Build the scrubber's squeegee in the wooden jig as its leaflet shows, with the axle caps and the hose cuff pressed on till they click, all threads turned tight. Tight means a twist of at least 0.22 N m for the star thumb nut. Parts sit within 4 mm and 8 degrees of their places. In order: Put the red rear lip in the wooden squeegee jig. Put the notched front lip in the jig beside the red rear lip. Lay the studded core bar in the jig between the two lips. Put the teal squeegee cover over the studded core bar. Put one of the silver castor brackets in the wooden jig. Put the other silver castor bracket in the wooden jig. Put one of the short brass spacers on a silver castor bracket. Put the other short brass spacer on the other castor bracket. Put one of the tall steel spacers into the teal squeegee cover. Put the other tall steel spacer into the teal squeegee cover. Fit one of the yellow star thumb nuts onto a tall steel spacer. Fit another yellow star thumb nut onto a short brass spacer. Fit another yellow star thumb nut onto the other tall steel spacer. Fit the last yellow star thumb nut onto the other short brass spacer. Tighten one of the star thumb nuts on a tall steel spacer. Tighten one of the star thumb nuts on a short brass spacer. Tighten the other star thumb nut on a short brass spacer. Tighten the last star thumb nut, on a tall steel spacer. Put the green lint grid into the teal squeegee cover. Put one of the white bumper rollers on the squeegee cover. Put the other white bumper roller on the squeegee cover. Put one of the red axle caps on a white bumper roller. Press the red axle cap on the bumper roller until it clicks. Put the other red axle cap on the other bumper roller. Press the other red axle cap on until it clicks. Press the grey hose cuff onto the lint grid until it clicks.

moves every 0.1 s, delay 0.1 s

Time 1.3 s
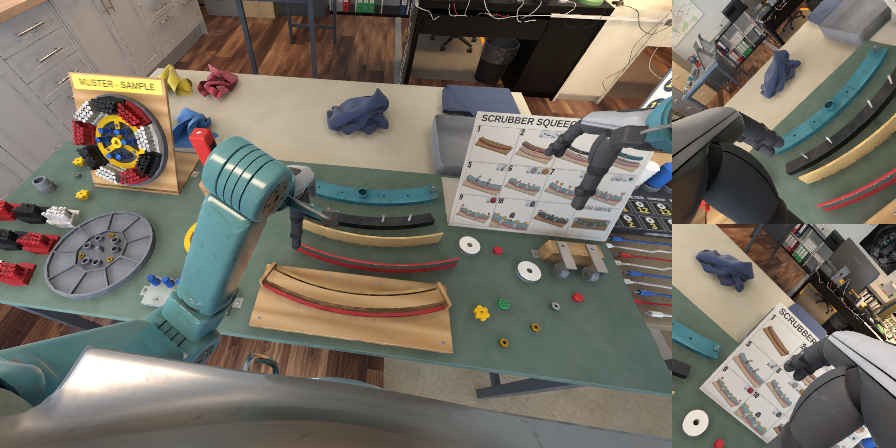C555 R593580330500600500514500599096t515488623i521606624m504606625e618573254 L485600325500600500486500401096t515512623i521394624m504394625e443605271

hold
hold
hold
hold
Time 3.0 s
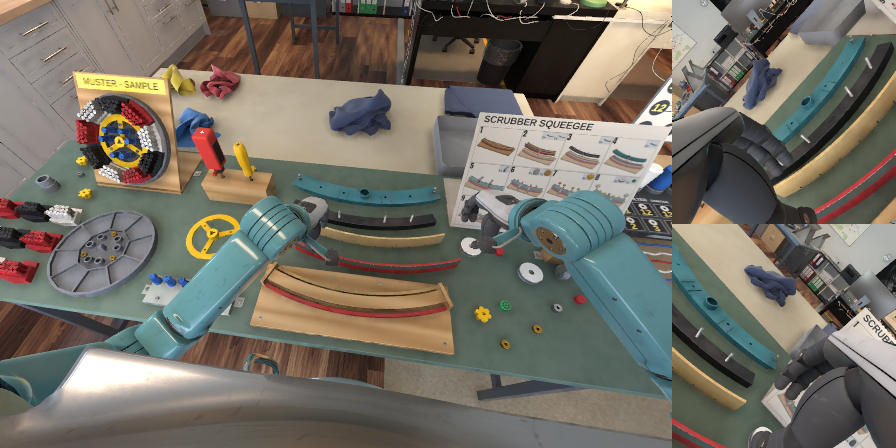C555 R567621327500600509497491600039t515519625i521573626m504573625e606595239 L490629332502600508471508405039t515481625i521427626m504427625e428608261

R473546497504495500500t500508500i500494500m500495500 L505530506503504498500t500492500i500506500m500505500
R479540498502497500500t500504500m500496500 L504524505503504499500t500496500m500503500
R485531498t500500499i500498500m500499500 L503518504t500497499i500504499m500502499
R492517499t501509498i500493498m500496499 L502510502t501484496i500511497m500506498
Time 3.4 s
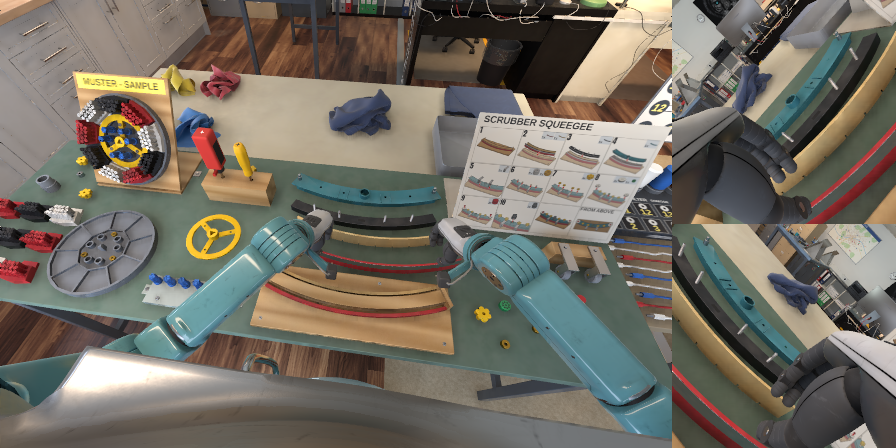C555 R556639326499599512491488599024t515527625i521566626m504566625e598601235 L493641334504599512466513407024t515473625i521434626m504434625e427608259

Rt500501500i500499500m500499500 Lt500499500i501500500m500501500
R500501500i500501500 Li500497501
hold
R501502500 L500502500
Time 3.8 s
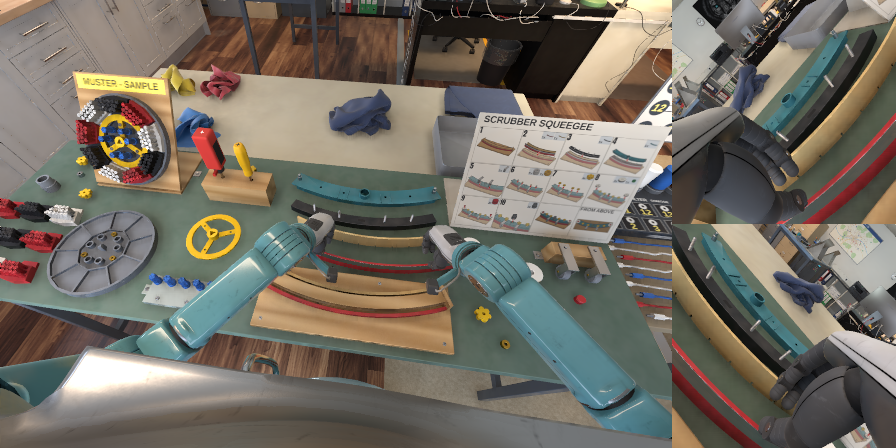C555 R555642326499599513491487599021t515529624i521565625m504565625e597601235 L493642335504599512466513407019t515470624i521436625m504435625e427608259

R502511500 L501511500500501500500
R503521500 L502521499
R502526499 L501525499
R500524500 L500524500
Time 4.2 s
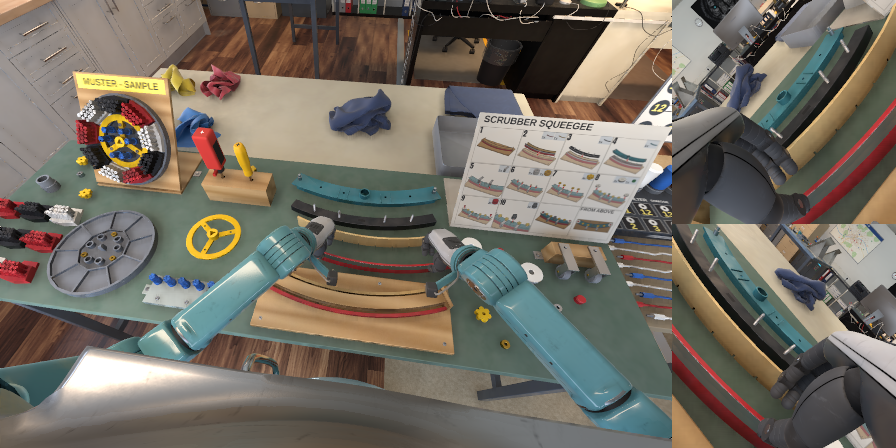C555 R556648326499599512491488599022t515528624i521565625m504565625e596602233 L493648334504599512465513407021t515471624i521435625m504435625e428609258

R500515500 L500515500
L500505500
hold
R500500500t500503500i500498500m500497500 Lt500497500i500503500m500502500
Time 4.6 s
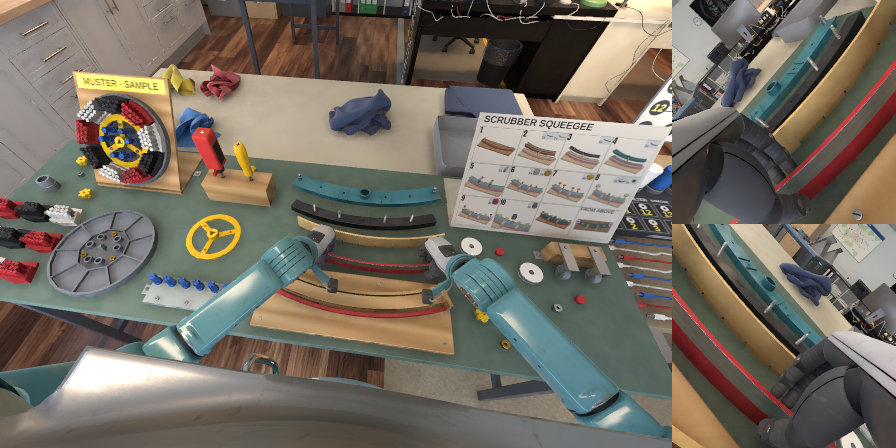C555 R556654326499599513491487599022t515528624i521565625m504565625e595603233 L493653334504599512465513407021t515471624i521435625m504435625e428609257

Rt500505500i500495500m500495500 Lt500495500i500505500m500505500
Rm500495500 Lt500495500i500506500
Rt500504500i500495500m500495500 Lt500496500i500506500m500505500
Rt500504500i500495500m500495500 Lt500496500i500506500m500505500
